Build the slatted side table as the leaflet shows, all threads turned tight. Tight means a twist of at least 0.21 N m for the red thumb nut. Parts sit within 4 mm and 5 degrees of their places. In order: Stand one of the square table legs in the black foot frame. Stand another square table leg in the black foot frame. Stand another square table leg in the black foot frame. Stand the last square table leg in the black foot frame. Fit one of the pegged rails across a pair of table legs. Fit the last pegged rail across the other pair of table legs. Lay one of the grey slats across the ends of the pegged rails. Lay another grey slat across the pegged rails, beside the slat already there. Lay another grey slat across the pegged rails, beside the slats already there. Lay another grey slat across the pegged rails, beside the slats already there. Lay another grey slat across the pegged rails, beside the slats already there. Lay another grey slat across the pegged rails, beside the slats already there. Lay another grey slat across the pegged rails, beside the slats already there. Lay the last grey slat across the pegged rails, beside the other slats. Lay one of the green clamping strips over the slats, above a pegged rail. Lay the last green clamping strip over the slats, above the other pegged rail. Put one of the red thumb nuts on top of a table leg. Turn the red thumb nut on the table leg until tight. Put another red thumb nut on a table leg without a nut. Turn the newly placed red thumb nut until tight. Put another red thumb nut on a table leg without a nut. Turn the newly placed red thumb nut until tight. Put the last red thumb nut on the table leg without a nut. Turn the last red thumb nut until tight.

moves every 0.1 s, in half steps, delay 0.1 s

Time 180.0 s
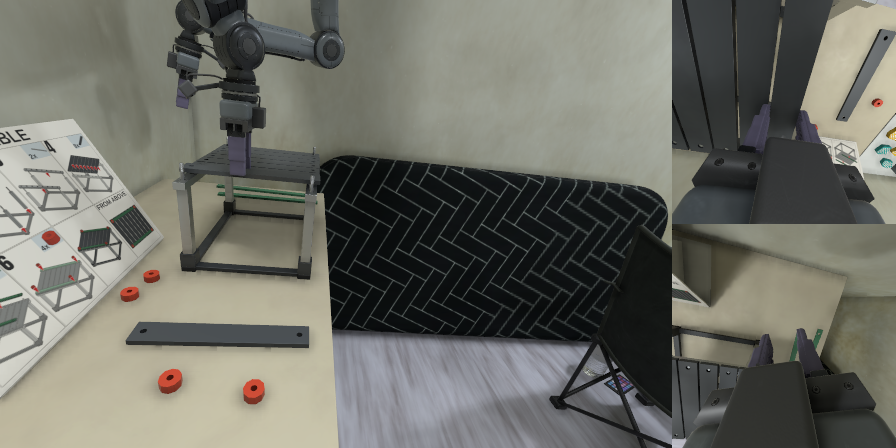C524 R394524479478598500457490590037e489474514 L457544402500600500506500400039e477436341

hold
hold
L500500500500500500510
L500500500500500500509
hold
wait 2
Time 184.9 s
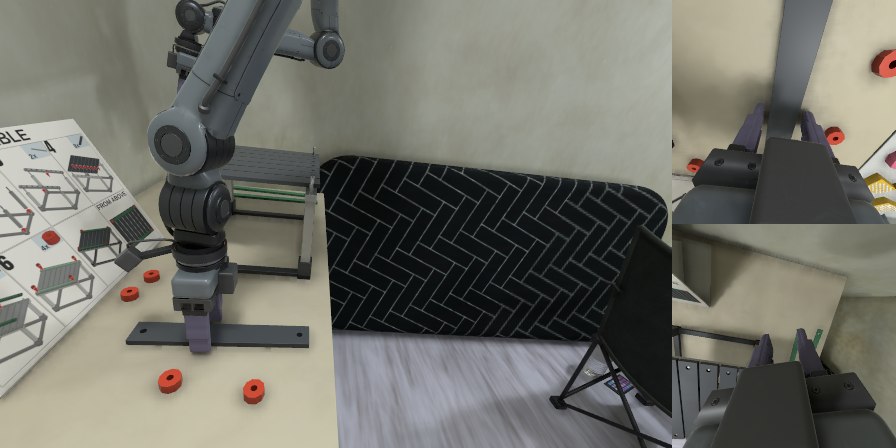C524 R394524479478598500457490590037e489474514 L459595344500600500508500400054e492457353

L500498500500500500460
L500498500500500500460
L500500500500500500460
hold
L500500500
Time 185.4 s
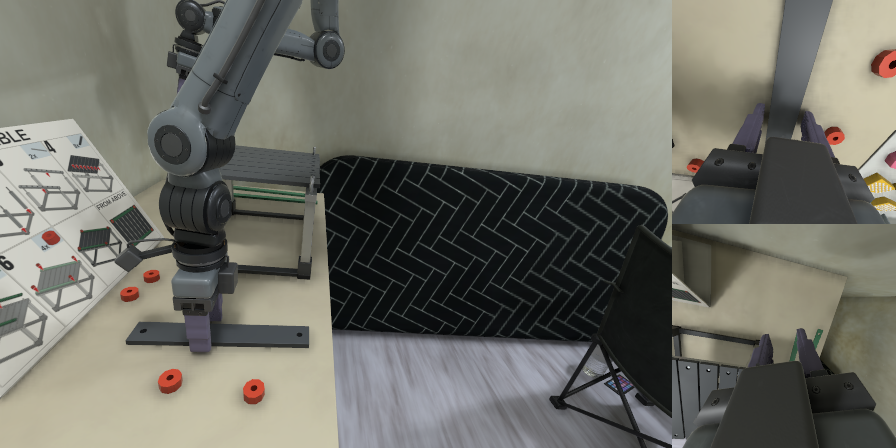C524 R394524479478598500457490590037e489474514 L459595344500600500508500400054e492457353

L501500498500500500460
L500500500500500500490
L500500500500500500490
L500500500500500500490
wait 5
L500494500
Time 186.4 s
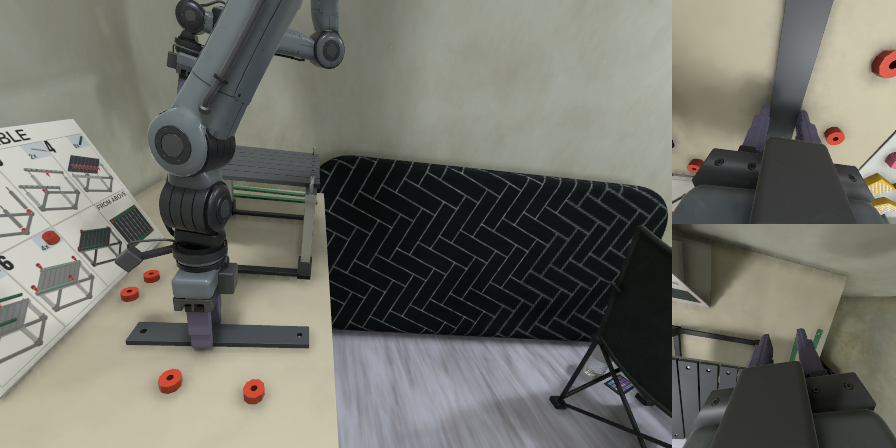C524 R394524479478598500457490590037e489474514 L459595344500600500508500400039e492457353

L499486502
L500472506
L500456517
L497436529
L497420542500502500500
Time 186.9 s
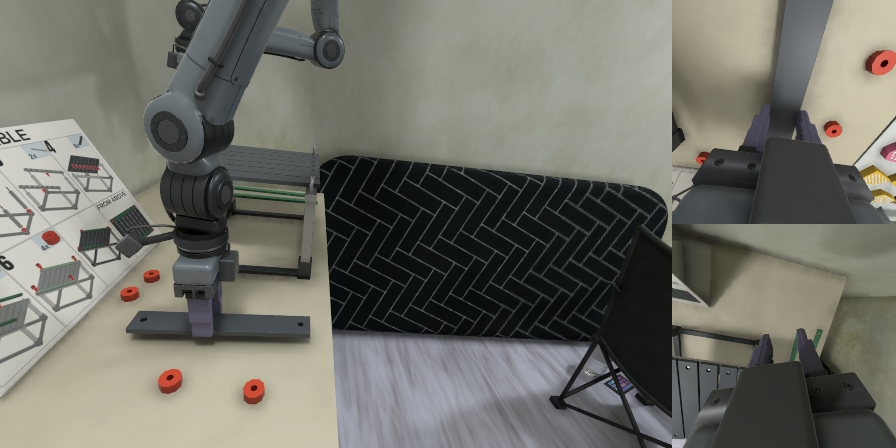C524 R394524479478598500457490590037e489474514 L459589346500600500508500400039e492451343

L497412552e499438444
L499410558
L498408559503502499500
L498406559
L497406561501502498500
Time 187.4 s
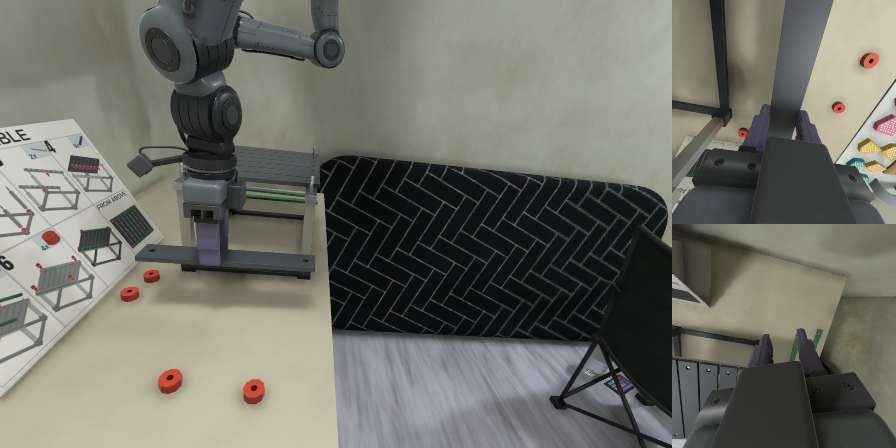C524 R394524479478598500457490590037e489474514 L459564360499600500507500400039e493435328

L497408561
L497416561
L497424561e471474503
L498442555501502498500
L498464542
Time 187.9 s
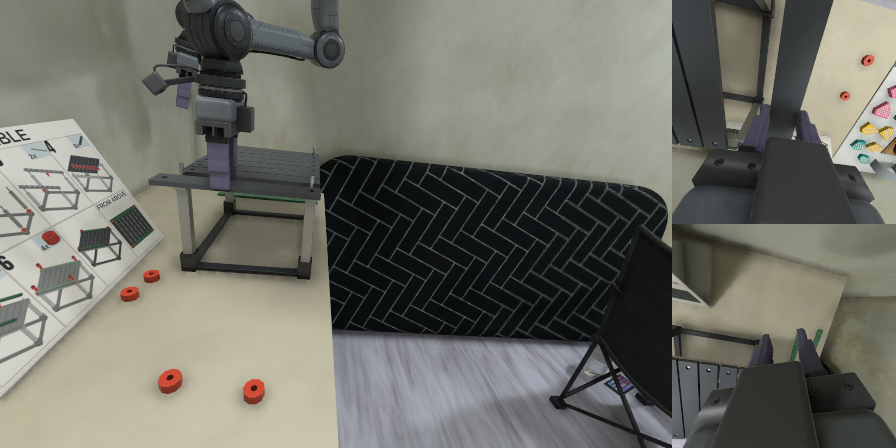C524 R394524479478598500457490590037e489474514 L458540376500600500506500400039e489426324

L500484528
L498496516
L500502506
hold
hold
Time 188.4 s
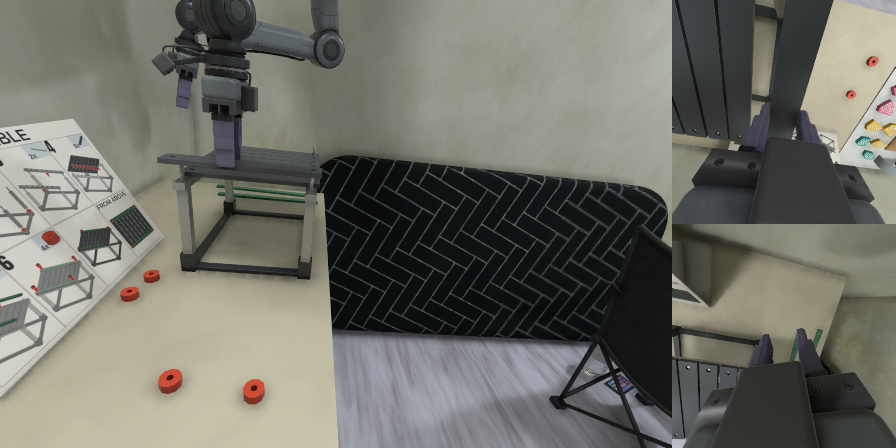C524 R394524479478598500457490590037e489474514 L457535383500600500505500400039e485425327

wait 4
L500500504
L498500510
L497500518
L499500523
L501502526
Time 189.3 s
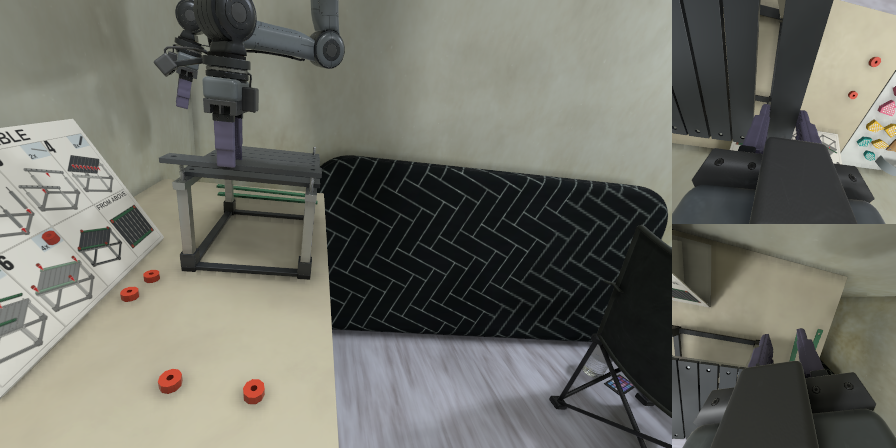C524 R394524479478598500457490590037e489474514 L457535385500600500505500400039e484426328

L499502525
L497500518
L497500512500502500500
L500504506
L501506503
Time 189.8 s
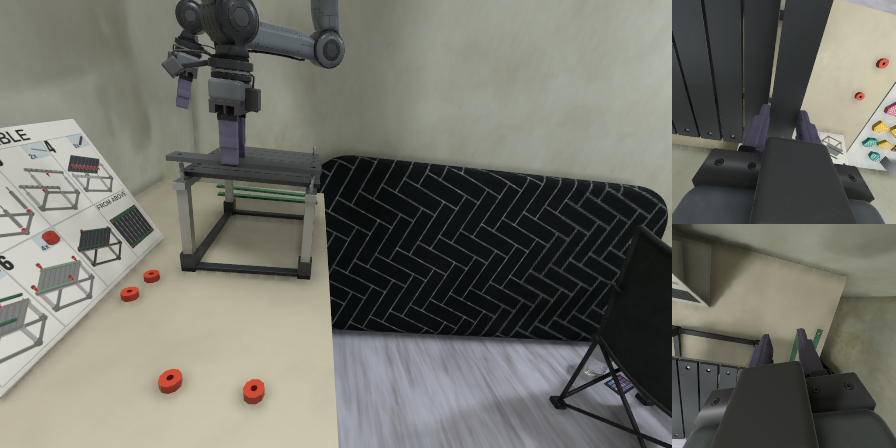C524 R394524479478598500457490590037e489474514 L457536391501600500505500400039e481428331

L500510500
L500514500
L500514500
L500510500
hold
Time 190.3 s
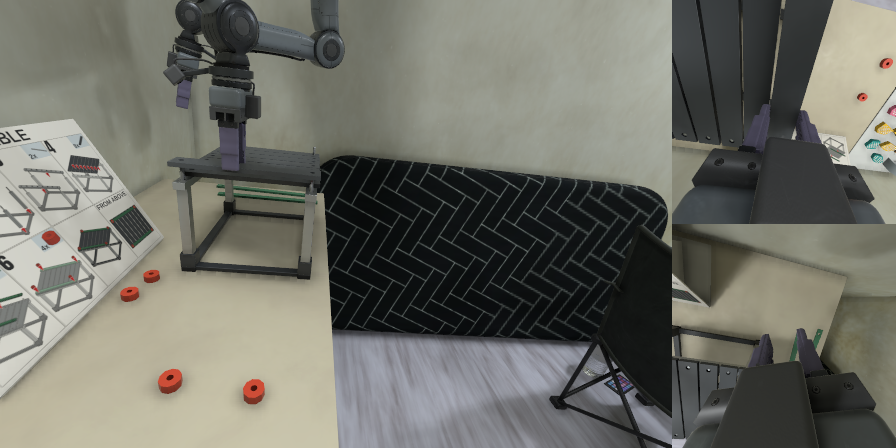C524 R394524479478598500457490590037e489474514 L457539391501600500504500400039e481430333

hold
hold
L500504500
L500510500
L500516500
L500520500
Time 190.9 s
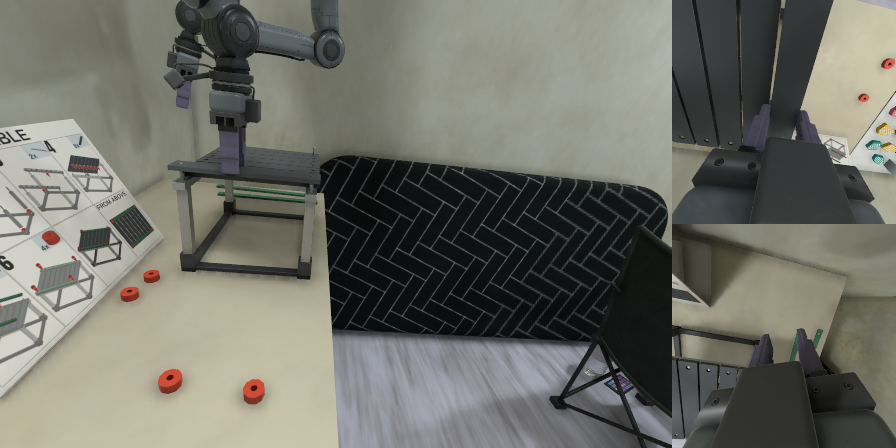C524 R394524479478598500457490590037e489474514 L457541391501600500504500400039e482431333

L500518500
L500512500
L500506500
hold
hold
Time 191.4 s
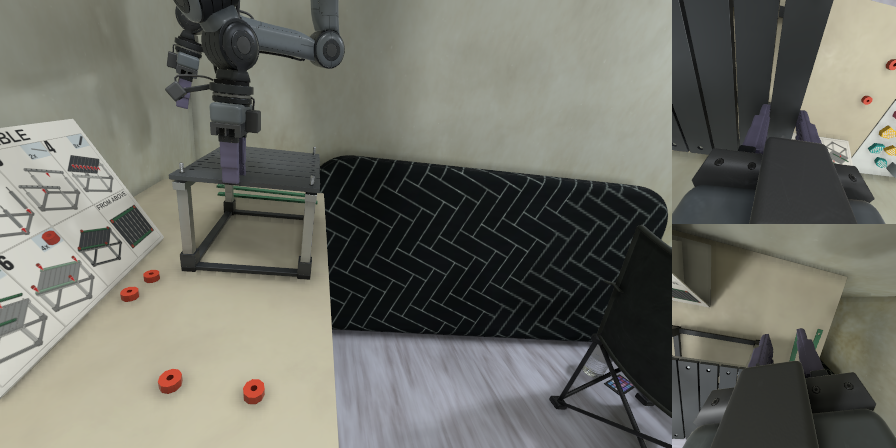C524 R394524479478598500457490590037e489474514 L457545391501600500504500400039e482433334

hold
L500500500500500500510
L500500500500500500509
hold
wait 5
L500494500
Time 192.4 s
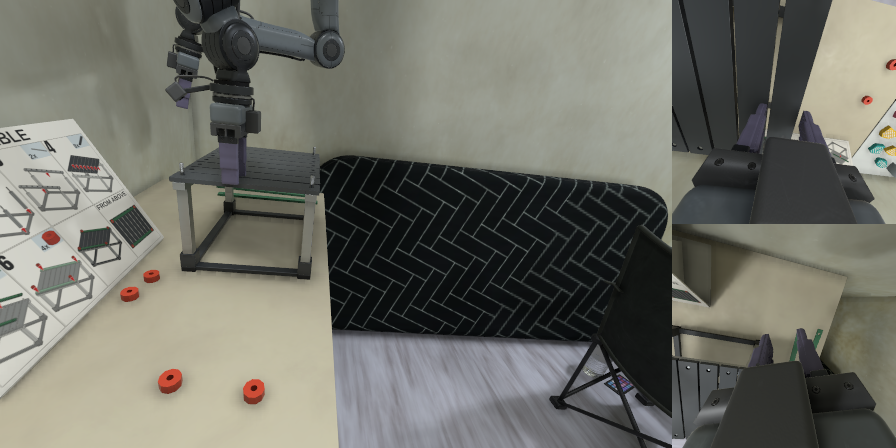C524 R394524479478598500457490590037e489474514 L457545391501600500504500400048e482433334

L501488498500496500500
L501484492497486501500
L501480486497474501500
L502480479499456502500
L504480469499440504500
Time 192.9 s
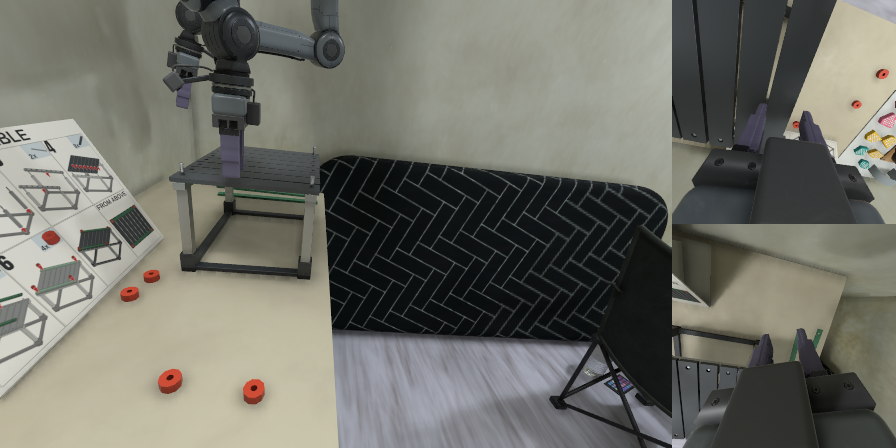C524 R394524479478598500457490590037e489474514 L457541389500600499519499402048e483432332

L506484462497428503500
L505486459496422505500e534498475
L504486458498418506500e536496475
L503486458500418506500
L504488457499418508500
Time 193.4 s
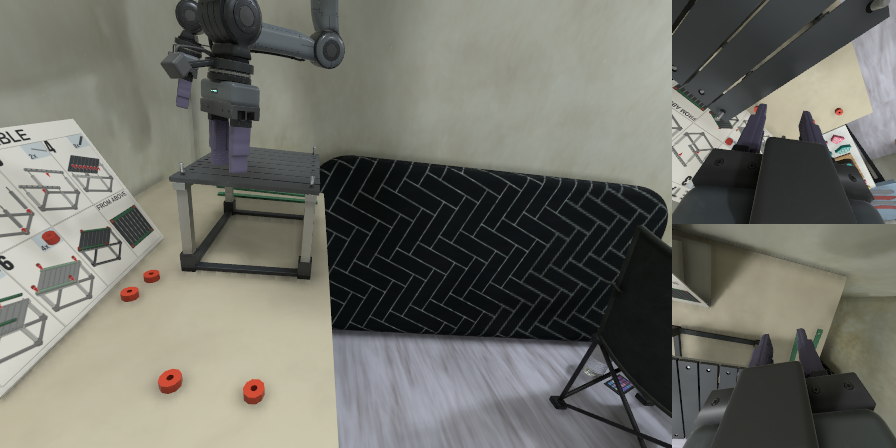C524 R394523479478598500457490590037e489474514 L458536378497600496579500439048e493431325

L505488459499418508500
L503486458499418508500
L504486457501418509500
L504486457501416509500e537492482
L506486457501418509500e534490483
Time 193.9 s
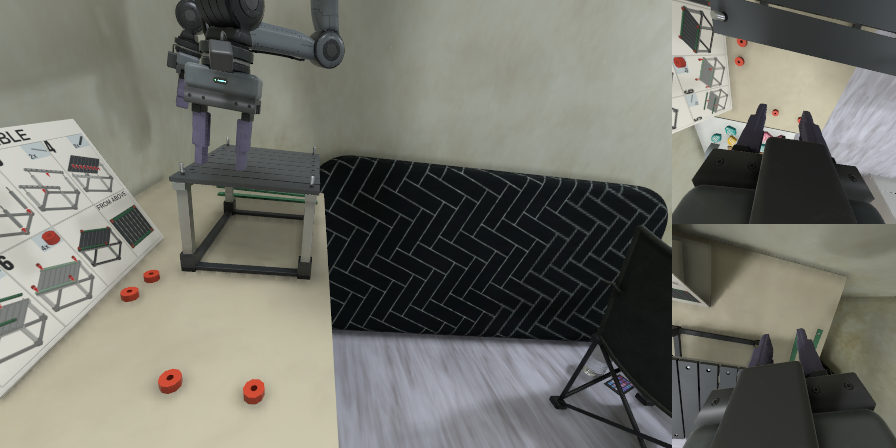C524 R394524479478598500457490590037e489474514 L460532366494599492599507514048e505431319

L503486458502418512500e536492484
L505488459502418512500
L505488459504418512500
L503486458503418514500
L504486457503418514500
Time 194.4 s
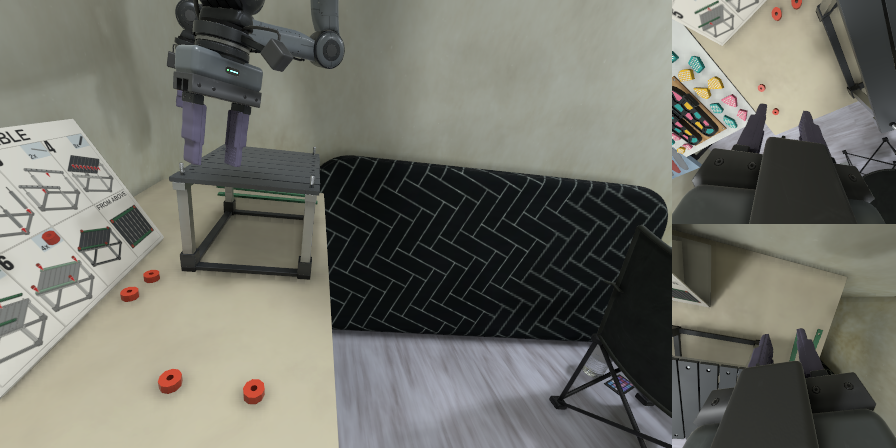C524 R394523479478598500457490590037e489474514 L461529355491599488558515580048e516429316

L504486457505418515500
L504486457505420515500e532484489
L503486458505422515500
L503488465505428515500
L505490470506438513500
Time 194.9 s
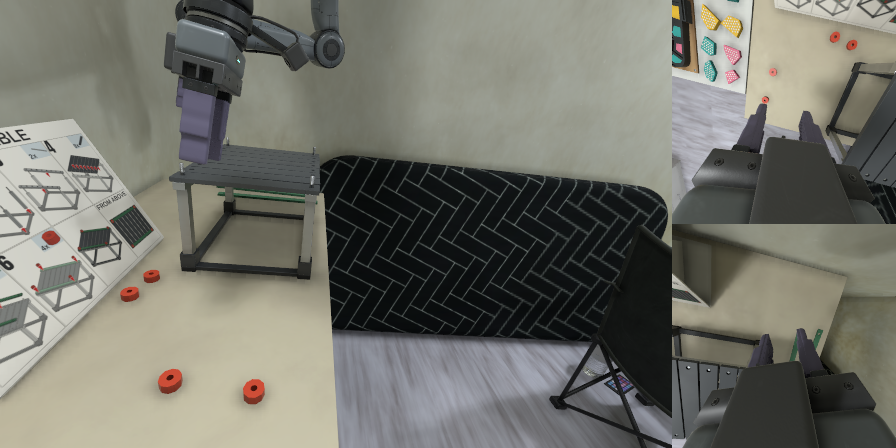C524 R394524479478598500457490590037e489474514 L462525343487598484485514598048e525426313

L502492477505456510500
L502496484502474505500
L500498494501488503500
hold
hold
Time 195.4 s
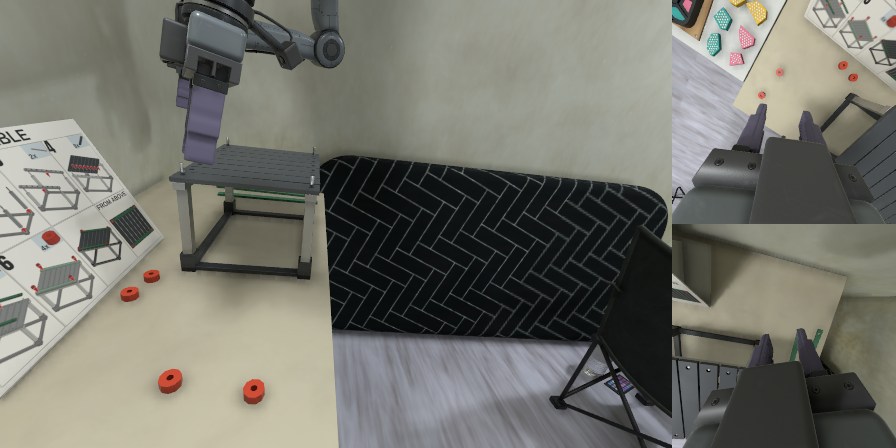C524 R394524479478598500457490590037e489474514 L462523338486598483455509589048e530425312

hold
B500500496
B500500485
B500500469
B500500454
B499500442
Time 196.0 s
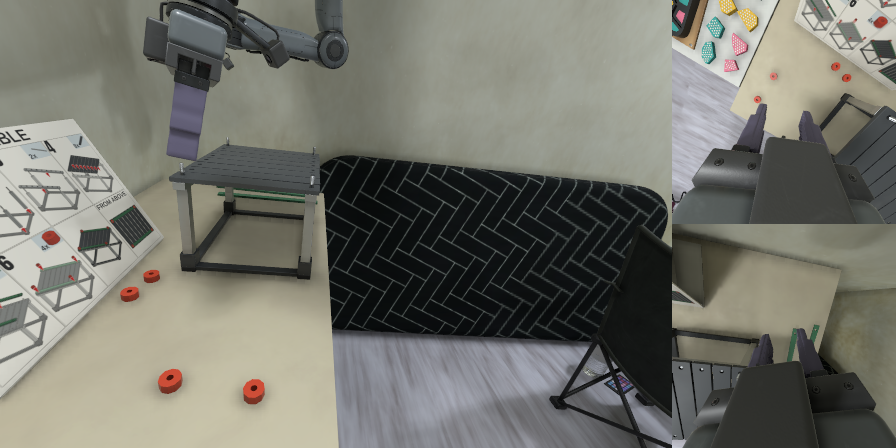C524 R396524487478598501463490592037e492474515 L455523342485597484462510592048e523425312

B499500435
B500500433
B500500435
B500500441
B500500451
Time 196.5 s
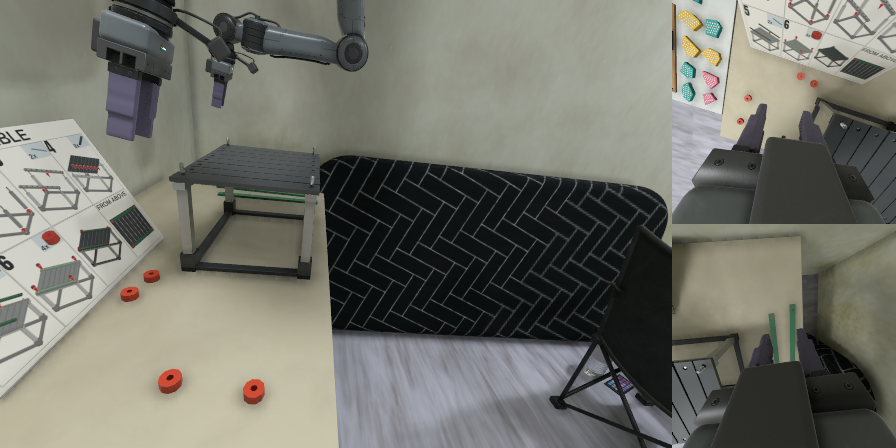C524 R409523514479598507487491599037e509474518 L431523359481597488485510598048e490425313

B500500465
B499500482
hold
hold
hold
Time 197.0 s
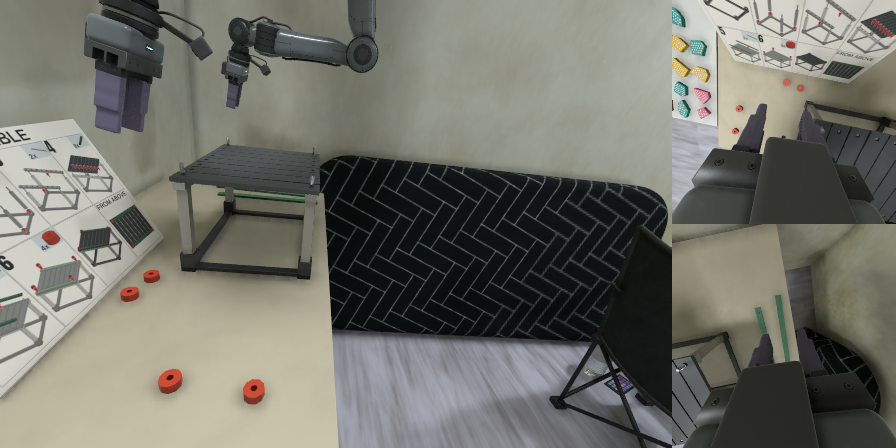C524 R416524523480598508496491599037e517474518 L423523367481598489494510599048e475425317

hold
hold
R508508498
R518516496500500498500
R534530489498500496500
R546544487498500496500
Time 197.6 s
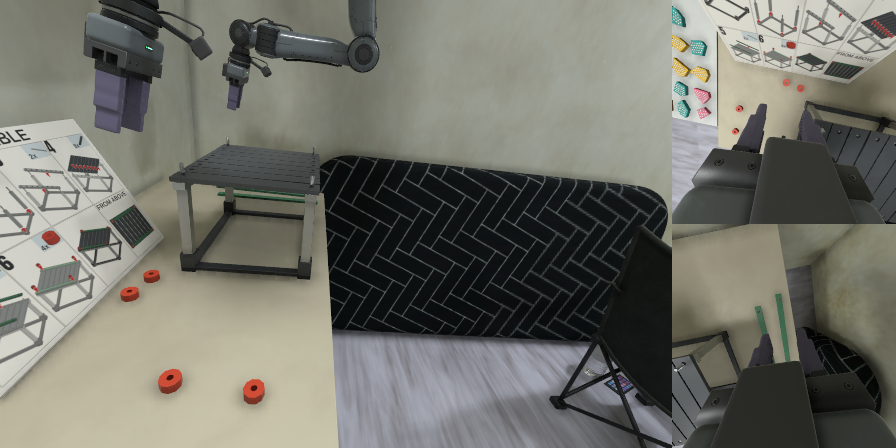C524 R417525523481598509496490599037e518474518 L423523367480597489494510599048e475425317

R562556482498500494500
R570564480496500492500
R573568478496500492500
R573568478498500492500
R576568480498500492500
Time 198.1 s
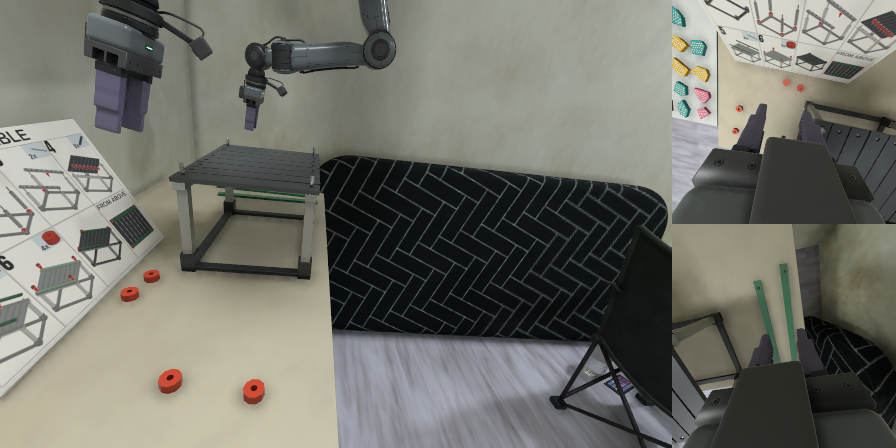C524 R434541518487599505495494600037e530471512 L423523367480597489494510599048e475425317

R574568480496502492500
R573568478496502492500
R574568480498500492500
R574566480498500494500
R571564478496500494500
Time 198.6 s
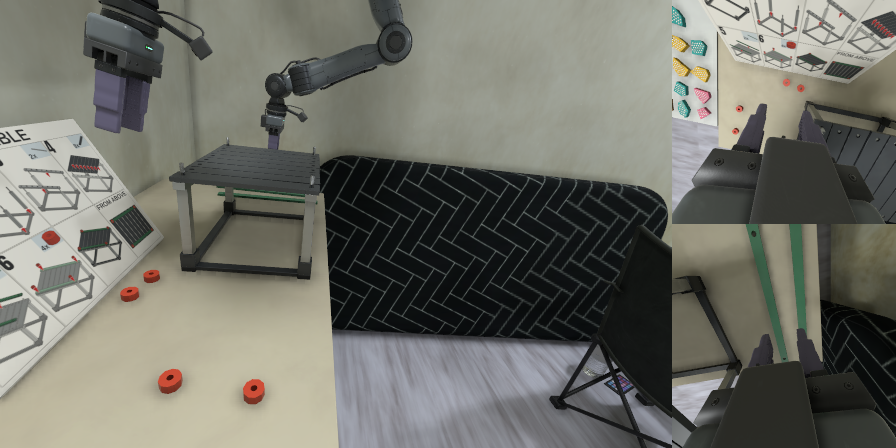C524 R455560512494600503495497600037e539466506 L423523367480597489494510599048e475425317

R564558480496500494500
R552548487498500494500
R536532491
R522520493500500498500
R512510496
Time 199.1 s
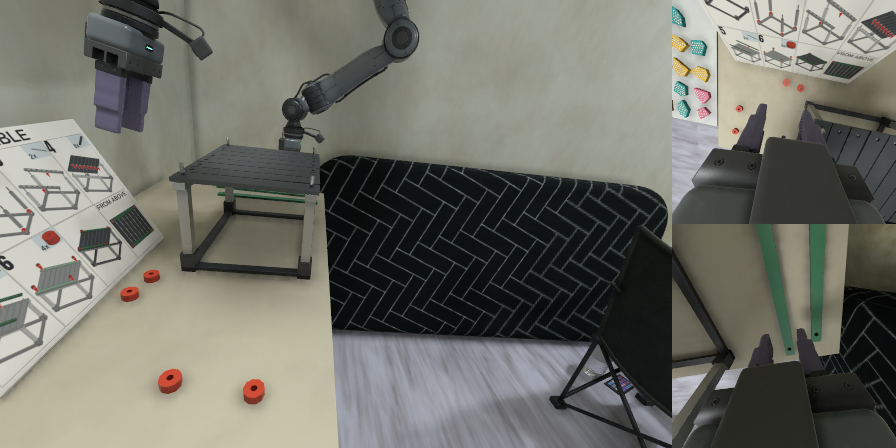C524 R470574508499600501495499600037e542464503 L423523367480597489494510599048e475425317

hold
hold
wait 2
R494510500
R488524500
R482542502
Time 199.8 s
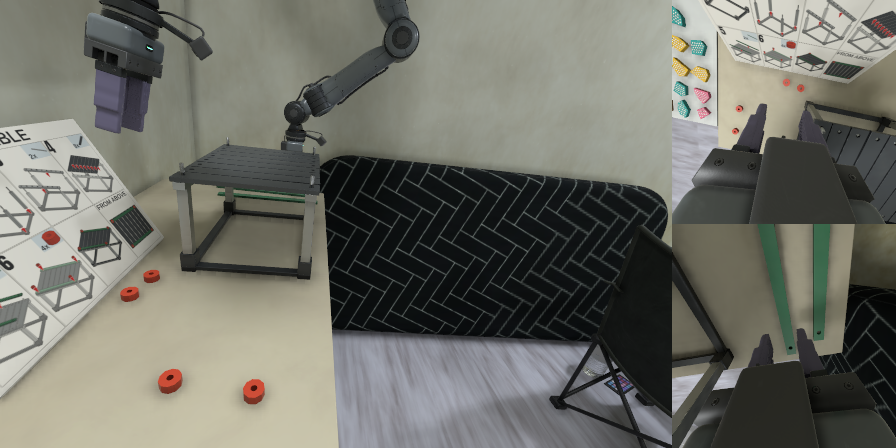C524 R471577507500600500495500600037e542465503 L423523367480597489494510599048e475425317

R480556503
R478558501
R480554499
R488542500
R496528502
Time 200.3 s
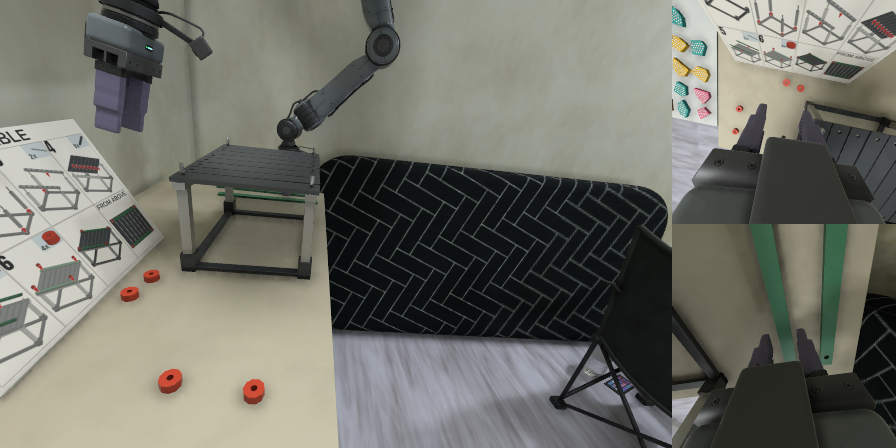C524 R466591507500600500495500600037e529471504 L423523367480597489494510599048e475425317

R500518502
R500512500
R500506500
hold
hold
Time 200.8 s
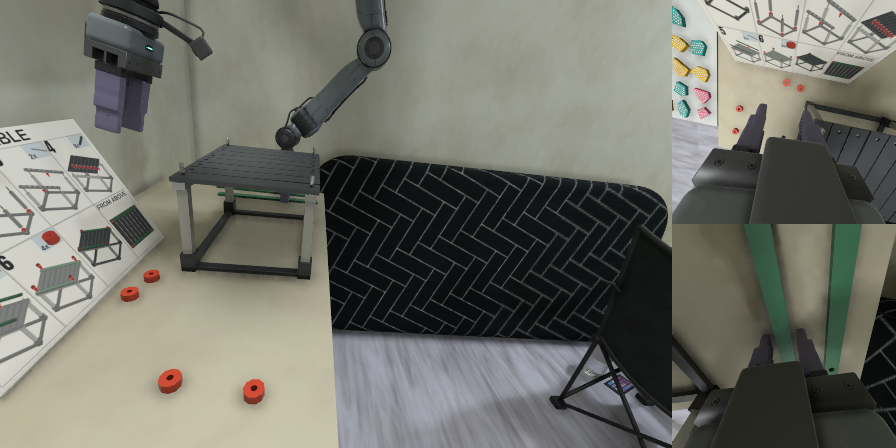C524 R465596508500600500495500600037e525472504 L423523367480597489494510599048e475425317

R500500500498500500464
hold
hold
hold
hold
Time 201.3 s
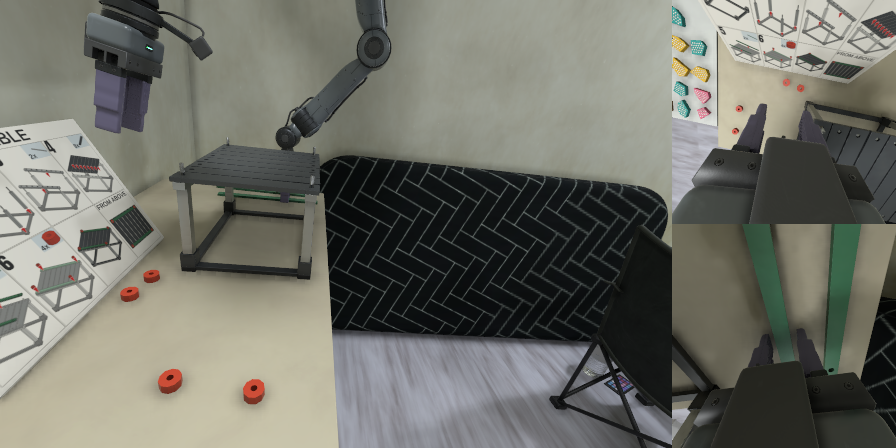C524 R466596508500600500495500600037e525472504 L423523367480597489494510599048e475425317

hold
hold
hold
R500494500
R500486498
R498472496500498500500
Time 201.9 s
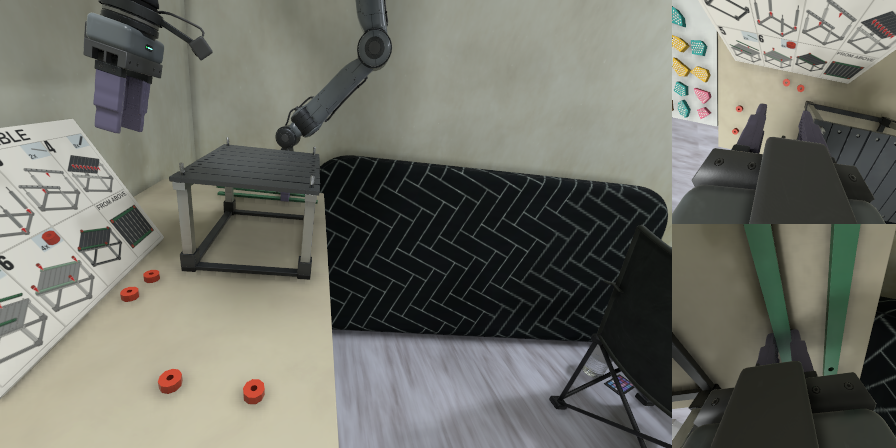C524 R465595508500600500495500600021e525472504 L423523367480597489494510599048e475425317

R498456492500494500500
R496434488500490500500
R492418482500488500500e546482499
R489408478500486500500e544480505
R489400474500482500500e540482519
